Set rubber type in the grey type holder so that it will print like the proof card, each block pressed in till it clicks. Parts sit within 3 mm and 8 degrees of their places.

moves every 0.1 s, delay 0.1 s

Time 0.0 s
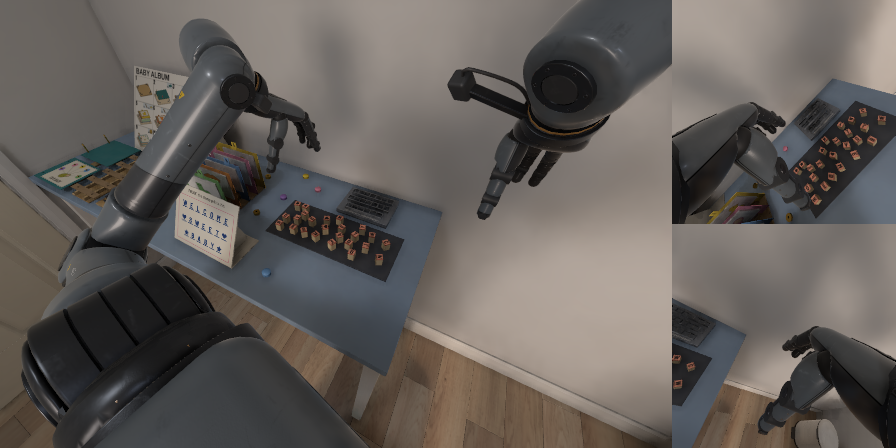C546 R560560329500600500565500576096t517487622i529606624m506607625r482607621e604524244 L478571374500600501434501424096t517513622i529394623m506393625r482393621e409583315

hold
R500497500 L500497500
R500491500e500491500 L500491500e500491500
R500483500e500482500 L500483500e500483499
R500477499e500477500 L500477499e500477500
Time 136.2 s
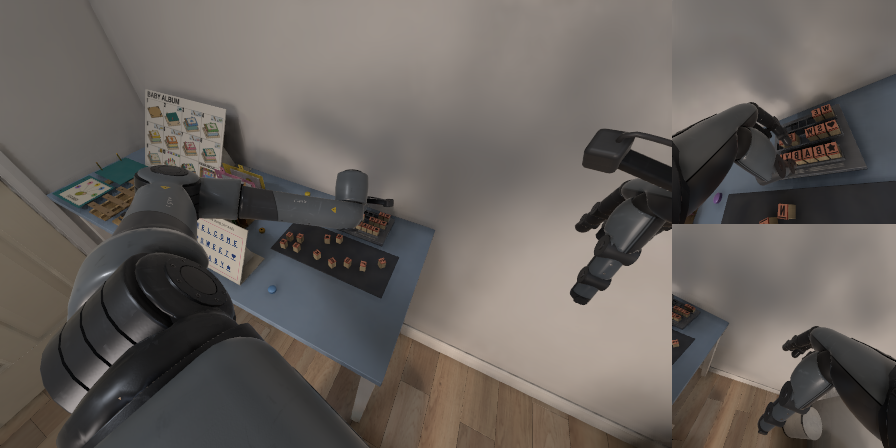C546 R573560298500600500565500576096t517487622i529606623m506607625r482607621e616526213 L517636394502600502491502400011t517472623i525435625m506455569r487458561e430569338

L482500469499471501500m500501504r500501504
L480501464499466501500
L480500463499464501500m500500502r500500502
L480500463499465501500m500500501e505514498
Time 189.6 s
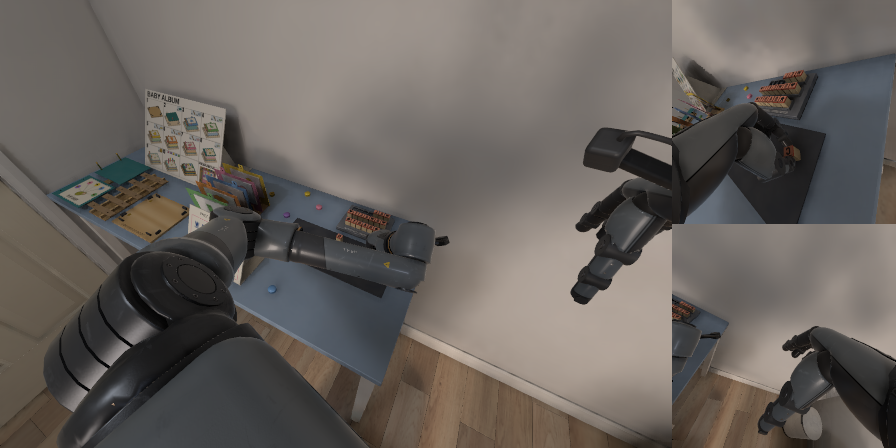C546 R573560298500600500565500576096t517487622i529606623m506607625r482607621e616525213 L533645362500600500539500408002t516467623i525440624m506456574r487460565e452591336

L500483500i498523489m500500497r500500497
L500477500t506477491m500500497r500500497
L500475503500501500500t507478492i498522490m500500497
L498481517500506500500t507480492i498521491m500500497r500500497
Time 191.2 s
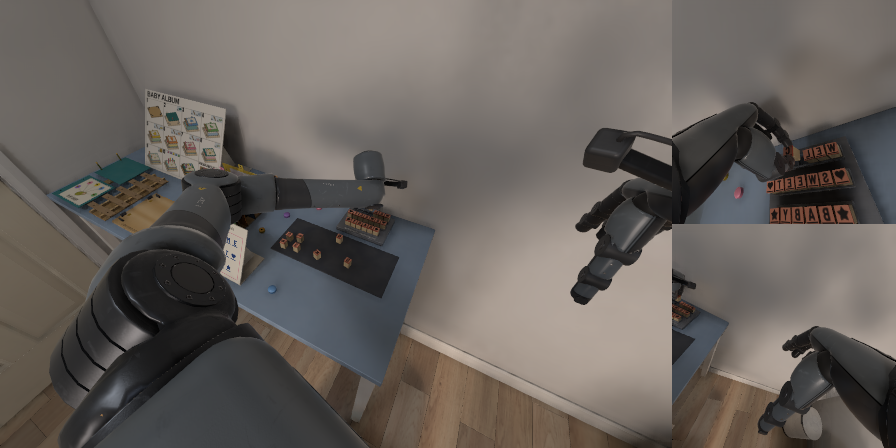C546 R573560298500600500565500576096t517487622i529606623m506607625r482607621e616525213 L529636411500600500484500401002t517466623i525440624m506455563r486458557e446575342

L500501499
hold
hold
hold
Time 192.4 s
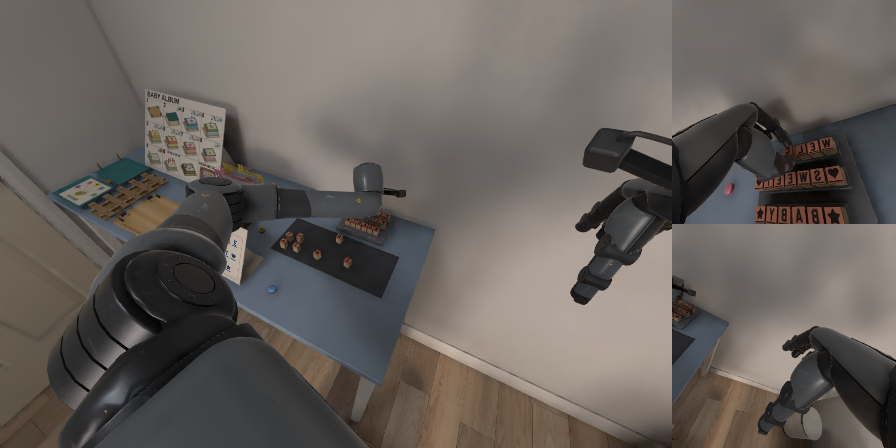C546 R573560298500600500565500576096t517487622i529606623m506607625r482607621e616525213 L529642410502600503487503401002t517466623i525440624m506455563r486458557e446578341

L500504499
hold
hold
hold
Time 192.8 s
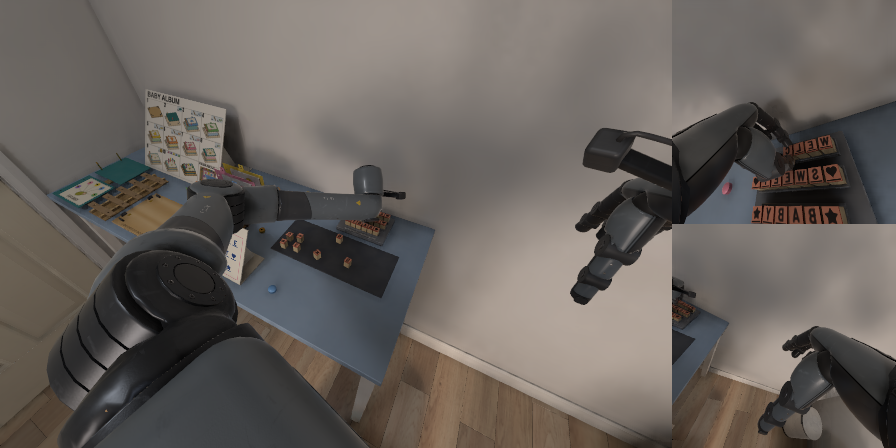C546 R573560298500600500565500576096t517487622i529606623m506607625r482607621e616525213 L529643410502600503487503401002t516466623i525440624m506455563r486458557e446579341

Lt502492498i499509497
L499501500t501500500i500501500
Lt500501500i500499500
Lt500501500i500498500
Lt500502500i500498500
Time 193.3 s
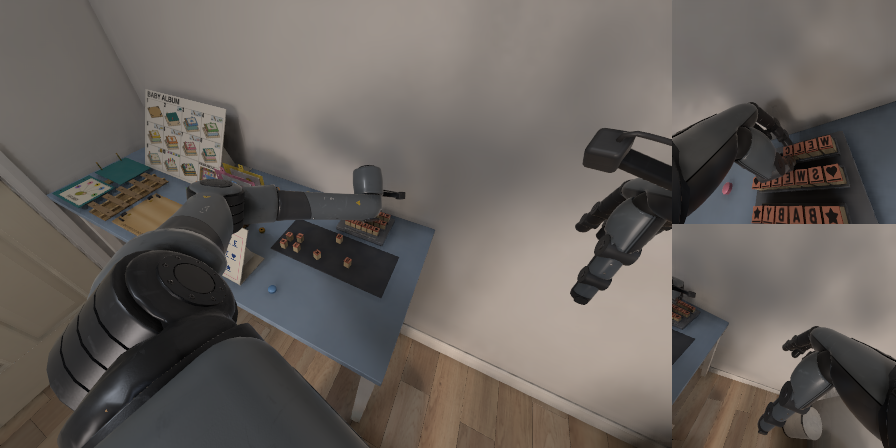C546 R573560298500600500565500576096t517487622i529606623m506607625r482607621e616525213 L529643410502600503487503401005t516468623i525438624m506455563r486458557e446579341

Lt500502500i500498500
Lt500502500
Lt500502500
Lt500502500i500501500
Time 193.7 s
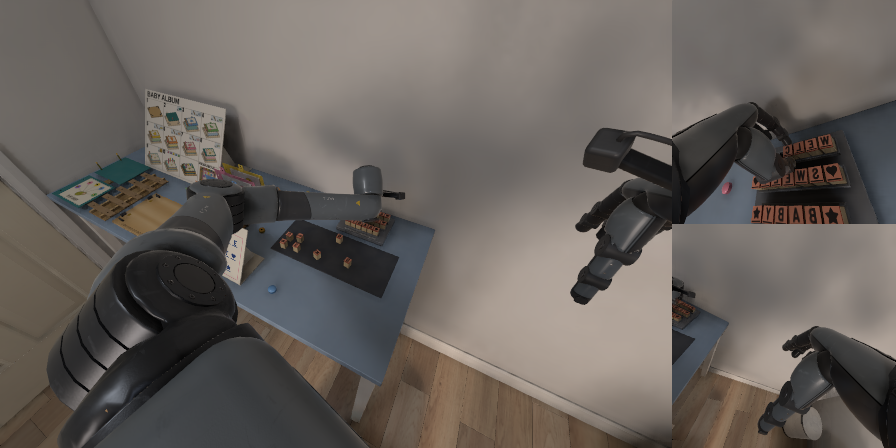C546 R573560298500600500565500576096t517487622i529606623m506607625r482607621e616525213 L529643410502600503487503401007t516469623i525436624m506455563r486458557e446579341

hold
L500499500t500502500
L500498500
L500496500
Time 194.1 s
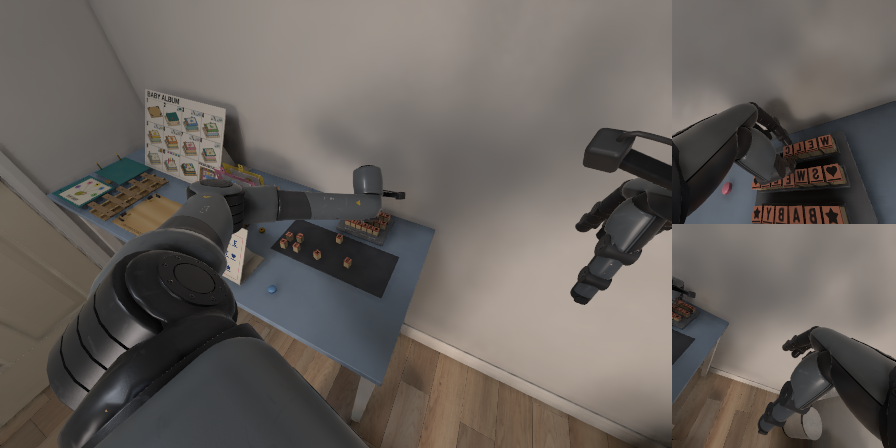C546 R573560298500600500565500576096t517487622i529606623m506607625r482607621e616525213 L529643410502600503487503401008t516471623i525437624m506455563r486458557e446579341

L500493500t500499500
L500488499t500501500i500499500m500500502r500501502
L500481499i500498500m500501506r500501505
L496482496500506500500t500502501m500502507r500501505
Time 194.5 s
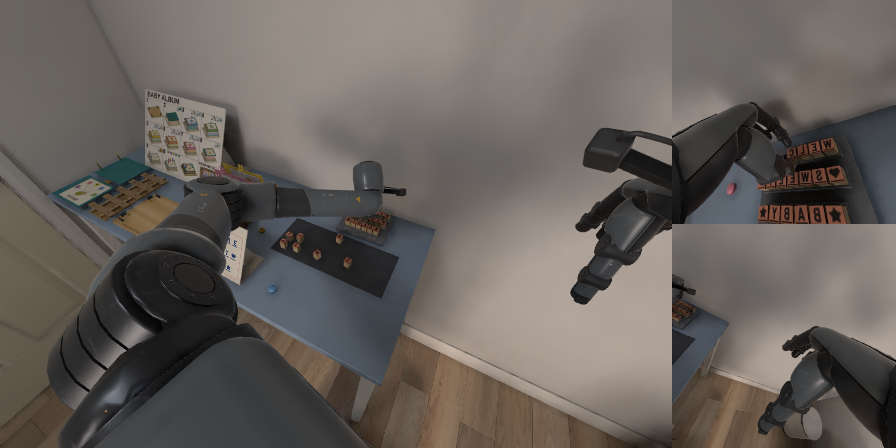C546 R573560298500600500565500576096t517487622i529606623m506607625r482607621e616525212 L529638410502600503487503401009t516471623i525437624m506456566r487458559e445577341

L488491490500516500500i500498501m500501507r500501506e475482498
L480499482499526500500m500500506r500501505
L474500476499535500500i500499500r500501504
L471499472499540500500
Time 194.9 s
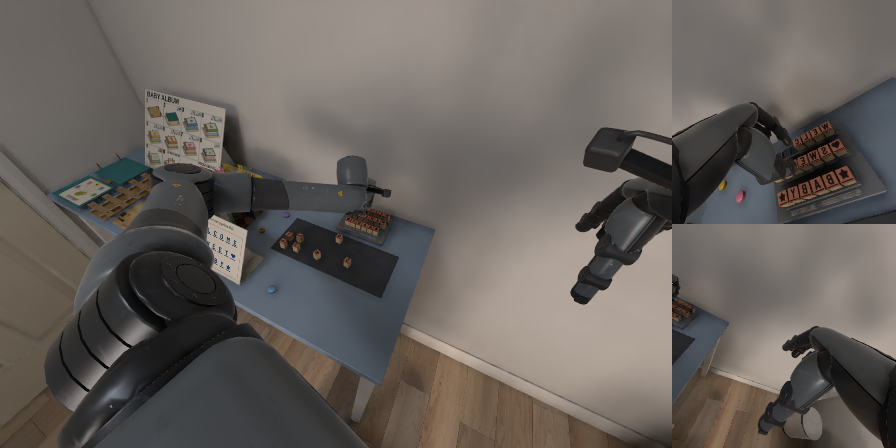C546 R573560298500600500565500576096t517487622i529606623m506607625r482607621e616525212 L521636403502600502452502412011t516473624i525435625m506457574r487460565e431567339

L470499471499542500500r500500501
L473499473499539500500e480456492
L477499478499533500500
L479500482499529500500
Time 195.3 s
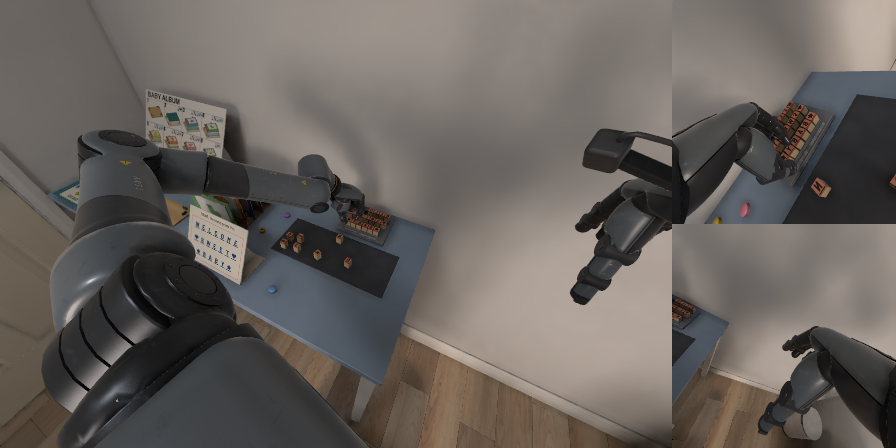C546 R573560298500600500565500576096t517487622i529606623m506607625r482607621e616526213 L510636392501600501412501452011t516473624i525434625m506456574r487460566e421550335

L480500481499528500500
L480500480500529501500
L479499479500530501500e493502495
L477499476499534500500
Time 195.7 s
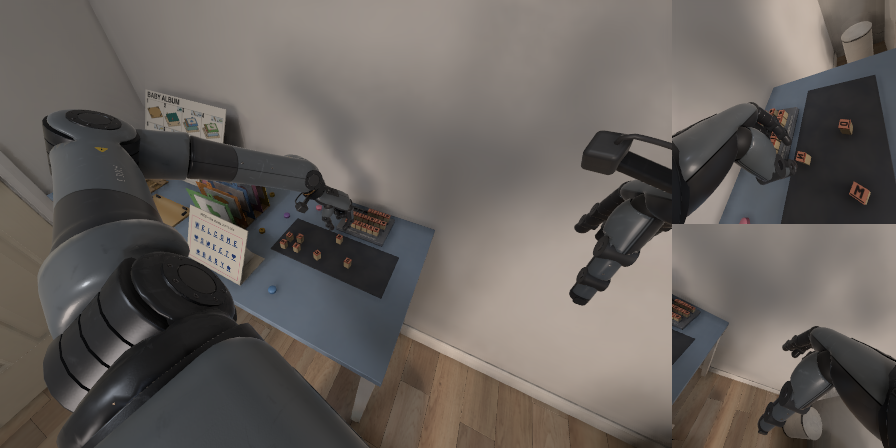C546 R573560298500600500565500576096t517487622i529606623m506607625r482607621e616526213 L501636383500600501400500493011t516473624i525434625m506456574r487460566e418546332

L474500473499539500500
L476502475499537500500
L480505480499530501500
L486506486499519501500
